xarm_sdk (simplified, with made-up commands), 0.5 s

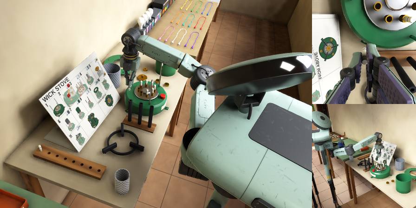R 736 -229 184, 0 0 -100, -95 -30 0, 6. Base. Camera 93 538 959, 39 -63 -67, -80 -60 10
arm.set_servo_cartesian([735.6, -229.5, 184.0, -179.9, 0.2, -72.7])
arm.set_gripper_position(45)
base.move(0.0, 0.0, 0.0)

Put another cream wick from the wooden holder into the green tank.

arm.set_servo_cartesian([735.8, -307.2, 158.8, -179.9, -0.4, -78.0])
arm.set_gripper_position(2)
base.move(-0.1, -0.1, 0.0)
